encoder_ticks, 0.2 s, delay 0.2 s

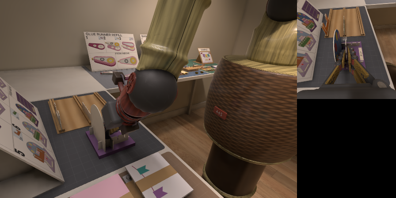R joints -16 43 30 89 -71 48 -23, 608 -33 62, 17 -69 -71, -97 -23 -2, 8. Torso joints 326. Camera 669 390 356, -37 -83 -42, -93 37 8
1861,2542,2384,3061,1239,2597,1792,8,326

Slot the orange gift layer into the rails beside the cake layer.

1861,2513,2379,3082,1249,2601,1776,9,326
